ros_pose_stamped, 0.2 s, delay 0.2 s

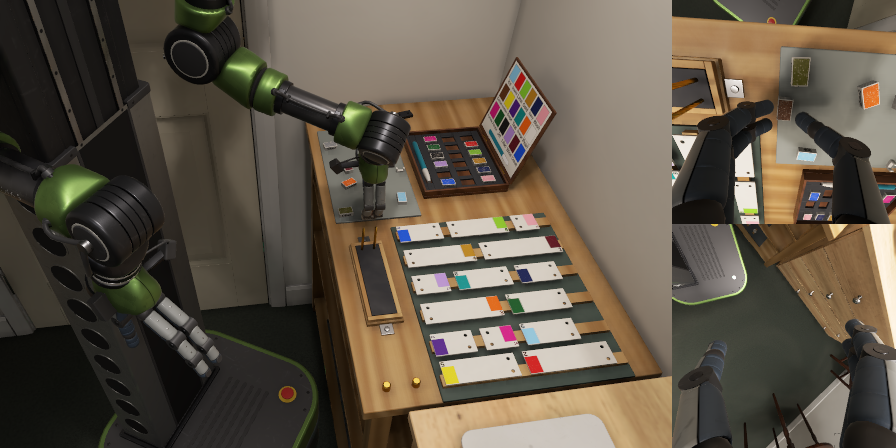R 179 -233 1024, 36 -4 -93, 93 -9 36, 126, tips 0 -75 146, 12 74 147, -12 74 147. L 282 299 862, 0 0 -100, -48 87 0, 24, tips 0 21 145, 12 -20 147, -12 -20 147. Base. Camera 536 -556 1708, -25 65 -71, 93 38 2
right_pose: {position: {x: 0.1793, y: -0.2331, z: 1.0238}, orientation: {x: 0.729, y: 0.660, z: 0.122, w: 0.135}}
right_gripper: {position: 0.1261}
right_thumb: {thumb_x: 0.0000, thumb_y: -0.0749, thumb_z: 0.1456}
right_index: {index_x: 0.0115, index_y: 0.0737, index_z: 0.1467}
right_middle: {middle_x: -0.0115, middle_y: 0.0737, middle_z: 0.1467}
left_pose: {position: {x: 0.2822, y: 0.2985, z: 0.8622}, orientation: {x: -0.250, y: 0.968, z: 0.000, w: 0.001}}
left_gripper: {position: 0.0242}
left_thumb: {thumb_x: 0.0000, thumb_y: 0.0214, thumb_z: 0.1454}
left_index: {index_x: 0.0115, index_y: -0.0198, index_z: 0.1465}
left_middle: {middle_x: -0.0115, middle_y: -0.0201, middle_z: 0.1466}
base: {forward: 0.0000, left: 0.0000, turn_left: 0.000}

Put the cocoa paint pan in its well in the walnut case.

right_pose: {position: {x: 0.1792, y: -0.2331, z: 1.0238}, orientation: {x: 0.729, y: 0.660, z: 0.121, w: 0.135}}
right_index: {index_x: 0.0115, index_y: 0.0736, index_z: 0.1468}
right_middle: {middle_x: -0.0115, middle_y: 0.0736, middle_z: 0.1468}
left_pose: {position: {x: 0.2814, y: 0.2980, z: 0.8431}, orientation: {x: -0.246, y: 0.969, z: 0.000, w: 0.001}}
left_gripper: {position: 0.0243}
left_thumb: {thumb_x: 0.0000, thumb_y: 0.0214, thumb_z: 0.1453}
left_index: {index_x: 0.0115, index_y: -0.0201, index_z: 0.1465}
left_middle: {middle_x: -0.0115, middle_y: -0.0193, middle_z: 0.1465}
